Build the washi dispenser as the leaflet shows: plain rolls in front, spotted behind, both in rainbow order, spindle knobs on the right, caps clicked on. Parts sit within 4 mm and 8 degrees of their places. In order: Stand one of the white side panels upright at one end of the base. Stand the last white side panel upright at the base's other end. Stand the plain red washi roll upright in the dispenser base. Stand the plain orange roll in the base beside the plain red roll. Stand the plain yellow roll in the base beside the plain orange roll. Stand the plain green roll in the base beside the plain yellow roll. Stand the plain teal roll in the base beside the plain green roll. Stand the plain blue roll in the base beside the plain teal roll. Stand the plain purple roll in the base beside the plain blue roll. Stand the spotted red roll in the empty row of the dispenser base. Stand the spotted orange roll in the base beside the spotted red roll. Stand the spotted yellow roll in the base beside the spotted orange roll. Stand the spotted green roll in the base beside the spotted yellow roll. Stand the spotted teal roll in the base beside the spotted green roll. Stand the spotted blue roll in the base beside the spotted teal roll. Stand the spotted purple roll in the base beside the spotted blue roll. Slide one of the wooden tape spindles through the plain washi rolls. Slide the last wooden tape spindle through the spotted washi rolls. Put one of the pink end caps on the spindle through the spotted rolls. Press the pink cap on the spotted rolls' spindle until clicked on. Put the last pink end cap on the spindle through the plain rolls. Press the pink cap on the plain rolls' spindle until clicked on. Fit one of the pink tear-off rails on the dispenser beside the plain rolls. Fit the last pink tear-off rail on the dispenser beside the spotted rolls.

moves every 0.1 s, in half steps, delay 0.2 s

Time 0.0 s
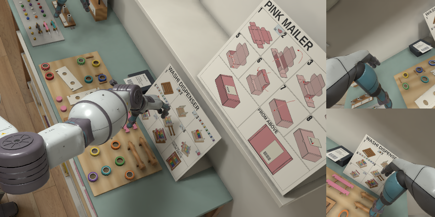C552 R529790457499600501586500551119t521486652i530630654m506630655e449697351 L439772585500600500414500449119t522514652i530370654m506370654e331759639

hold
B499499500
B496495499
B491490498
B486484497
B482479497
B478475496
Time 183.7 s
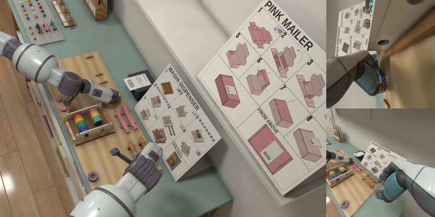C552 R522774400475595520563500578026t521535653i530581655m506581655e450725278 L490840528529563572407500537019t522470653i523415655m508446589e347779540

L502476499494496501500m500500496
L503458496487492505500t501486497m500500496e510472510
L502440487474484507500e518462513
L501434477461476512500m501500497
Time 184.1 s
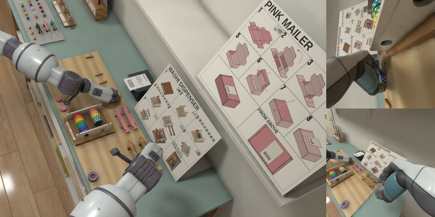C552 R522774400475595520563500578026t521535653i530581655m506581655e450725278 L490838528528565571407501536019t521470653i523415655m508446584e347778541

L498440463450470514500
L499446448445468512500t502486497m500499498
L495456434443468509500
L491464422444468506500
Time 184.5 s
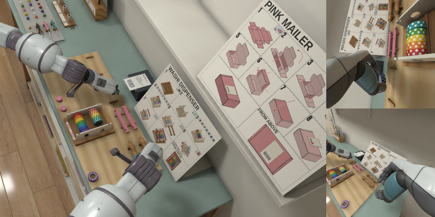C552 R522774400475595520563500578026t521535653i530581655m506581655e450725278 L489827523514582556402501522019t521470653i523415655m509446580e351771542

L488472417445466503500e508518486
L487480414443466500500e499526487
L486488416443466495500
L485498419443468493500
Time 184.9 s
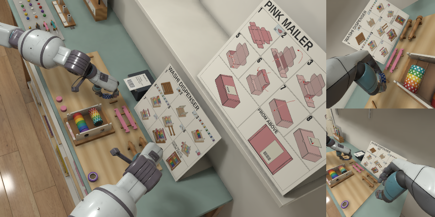C552 R523774400475595520563500578026t521535653i530581655m506581655e450725278 L487820506501598520400501498019t521470653i523415655m509445579e355773540

L485502428446468489500
L486508437447468486500
L486512450449468482500
L489518467453470481500
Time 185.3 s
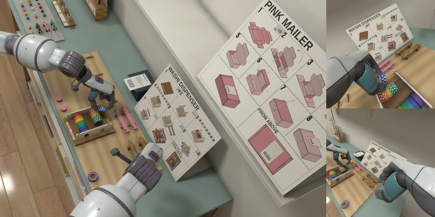C552 R523774400475595520563500578026t521535653i530581655m506581655e450725278 L484818487506598480403500474019t521470653i523415655m509445579e350783536

L492522482465478483500e446550482
L495520491478486489500
L499512498490492494500
hold
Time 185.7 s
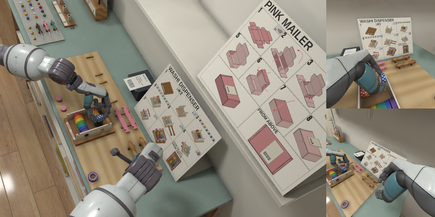C552 R522774400475595520563500578026t521535653i530581655m506581655e450725278 L483821478524585453411500455019t521470653i523415655m509445579e339796531

L500504500
hold
hold
hold
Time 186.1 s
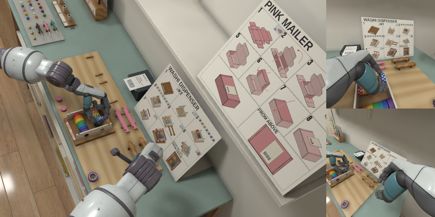C552 R523774400475595520563500578026t521535653i530581655m506581655e450725278 L483822478528582450413500452019t521470653i523415655m509445579e337798530

L500520500504500503500
L501540497506500503500
L501548497506500503500
L501540497505500502500
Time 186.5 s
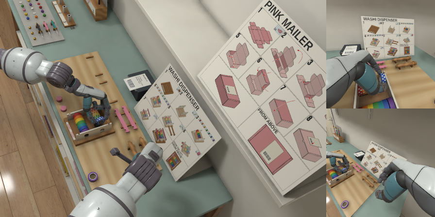C552 R522774400475595520563500578026t521535653i530581655m506581655e450725278 L483825478527583451413500452019t521470653i523415655m509445579e337799530

L498526501
L497514504
L498504508
L497502506
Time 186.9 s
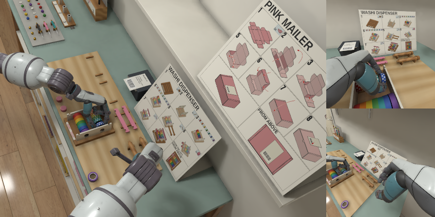C552 R523774400475595520563500578026t521535653i530581655m506581655e450725278 L482832478526585454412500452019t521470653i523415655m509445579e336801528

L495504507493500495500
L497506506486500492500
L497506506487500493500
hold
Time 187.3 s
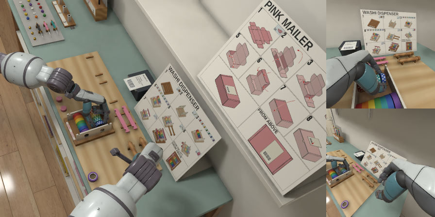C552 R523774400475595520563500578026t521535653i530581655m506581655e450725278 L482833479528583451413501452019t522470653i523415655m509445579e335801528

hold
hold
Lt503486497i501513497m500499499
hold
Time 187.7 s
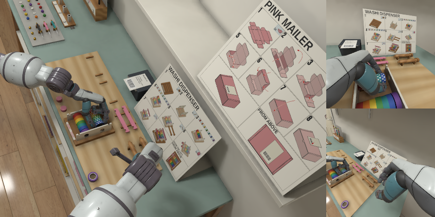C552 R522774400475595520563500578026t521535653i530581655m506581655e450725278 L482833479529580448412500452019t522470653i523415655m509445579e332802528

hold
hold
L500502500t501489498i501510498
Lt500496499i500503499
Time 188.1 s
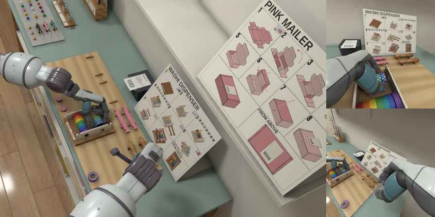C552 R522774400475595520563500578026t521535653i530581655m506581655e450725278 L482833479529580448412500452020t523470653i523415655m509444578e332802528

Lt500501500i500499500
L500502500
Lt500501500
L500500500t500501500i500499500
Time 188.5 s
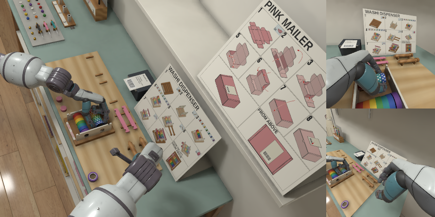C552 R522774400475595520563500578026t521535653i530581655m506581655e450725278 L482834480529580448412501452022t523472653i522413655m509444578e332802528

L500492500t500503500i500497500
L499480498t499505500i499494500m500501504e505488509
L502456495t499504500m500502509
L501438486501502502500t499502500i499498500m500502509
L500444463509506504500m500500509
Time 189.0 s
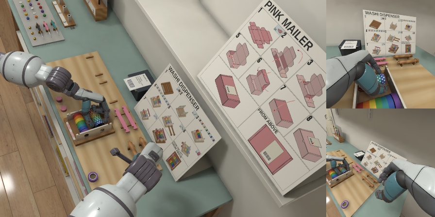C552 R523774400475595520563500578026t521535653i530581655m506581655e450725278 L482831479529580448413500452028t522475653i522409655m509445581e332802529

L503460439518510508500
L505482417531518515500m500500503
L507496405543524520500m500500502e599470481
L507506400552528519500e613464472
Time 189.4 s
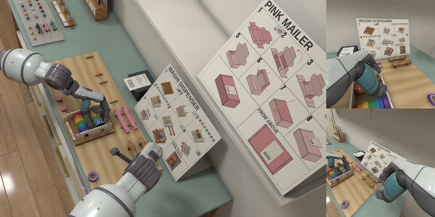C552 R522774400475595520563500578026t521535653i530581655m506581655e450725278 L482821471524585453410501456029t522476653i522408655m509446591e338799529

L506508399555530517500e617464460
L504508392557530516500e617466447
L503510391556530515500e615466436
L502512392556530510500e609468428
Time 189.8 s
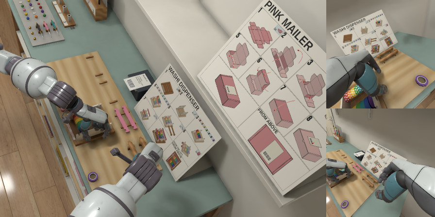C552 R523774400475595520563500578026t521535653i530581655m506581655e450725278 L482823451505599485403502475029t522476653i522408655m509446592e360793524

L499516395557530505500e600470424
L500516402558530502500e592468422
L501516410557530500500e583468420
L498516421557530496500e570468425
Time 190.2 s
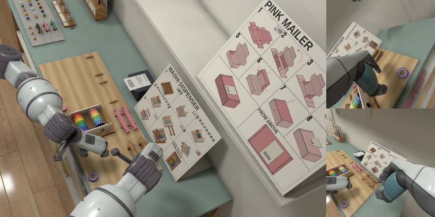C552 R523774400475595520563500578026t521535653i530581655m506581655e450725278 L482826431501597526400502497029t522476653i522408655m509446592e382786509

L495520434555530492500e559472433
L494522453550528491500e543474446
L494526469544522492500e532482459
L497522483528516493500
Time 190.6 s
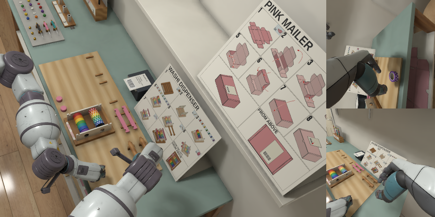C552 R523774400475595520563500578026t521535653i530581655m506581655e450725278 L482829417513578561402502519029t522476653i522408655m509446592e398779494

L498520492516510496500
L500510500506504499500
hold
hold
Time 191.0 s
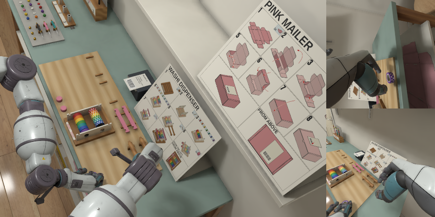C552 R523774400475595520563500578026t521535653i530581655m506581655e450725278 L482833414523564573404501529029t522476653i522408655m509446592e402777488

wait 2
L499508498
L499518498
L499530498501500502500
L500536500
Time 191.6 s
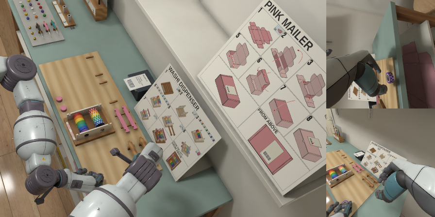C552 R522774400475595520563500578026t521535653i530581655m506581655e450725278 L482833414523565573404501529029t522476653i522408655m509446592e402777487

L500530500
L500520500
hold
hold
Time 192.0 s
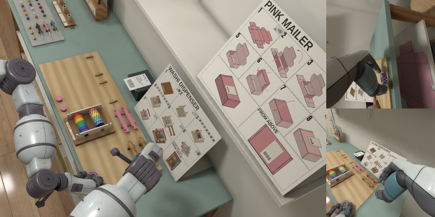C552 R523774400475595520563500578026t521535653i530581655m506581655e450725278 L482840414522565573404500529029t522476653i522408655m509446592e401781486

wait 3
Lt500496500i501504500
Lt500495500i501506500
Lt500495500i501506500
Lt499495500i500506500
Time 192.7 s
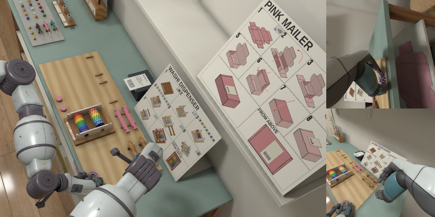C552 R523774400475595520563500578026t521535653i530581655m506581655e450725278 L482841414522565573404500529028t522476653i522409655m509446592e401781486

Lt499501500i500506500
Lt500498499i500503499
Lt501492498i501507498m500500498
Lt502485497i502511497m500501496
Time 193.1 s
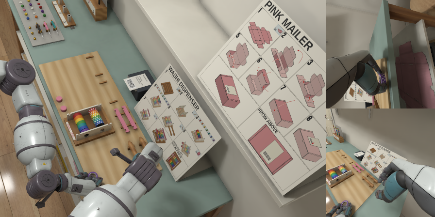C552 R522774400475595520563500578026t521535653i530581655m506581655e450725278 L482841414522565573404500529022t521473654i522415655m509446592e401781486

L500498500t501485497i502513497
L500490500m500500496e504490503
L500476504495496503500i502514497m500500496e503486510
L503456510484492504500m500500496e499486519
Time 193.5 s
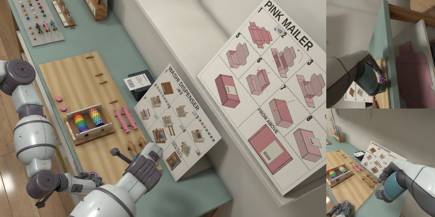C552 R522774400475595520563500578026t521535653i530581655m506581655e450725278 L482840414522565573404500529019t521470653i523416655m509447589e401781486

L503442521472486507500m500500496e488492536
L505434538459478509500e476498552
L507440562449472510500t502486497m500500496e458506569
L507446583443470509500e441512583
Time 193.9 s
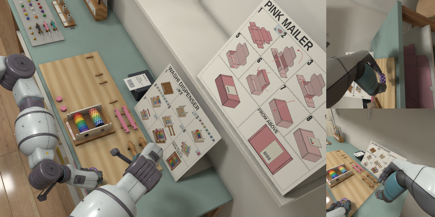C552 R523774400475595520563500578026t521535653i530581655m506581655e450725278 L482831416515575564403500522019t521470653i523416655m509446584e400779490

L506456602441470505500e425518592
L503466613441470501500m500499498e413522594
L503474622442470498500e402524591
L504480626443470495500e393526584
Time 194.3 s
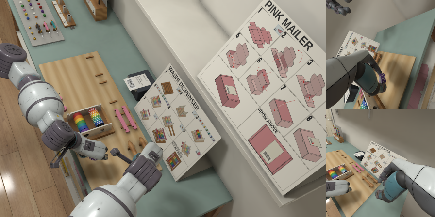C552 R523774400475595520563500578026t521535653i530581655m506581655e450725278 L483822433500595530400500501019t522470653i523416655m509446580e389781506

L503488624442470491500e388530574
L500494619441470489500e384532562
L498498608442470486500e385536548
L498504595444470481500e388540532
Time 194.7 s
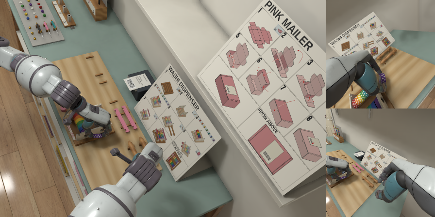C552 R522774400475595520563500578026t521535653i530581655m506581655e450725278 L483818457503599489402500480019t522470653i523416655m509445579e367786523

L496512575447472479500
L495516553452474479500
L495520532464480484500
L498520513478486489500
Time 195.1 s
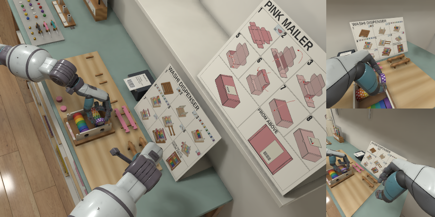C552 R522774400475595520563500578026t521535653i530581655m506581655e450725278 L483818474520586453408500460019t522470653i523416655m509445579e345794531

L501514502489492492500
hold
hold
hold
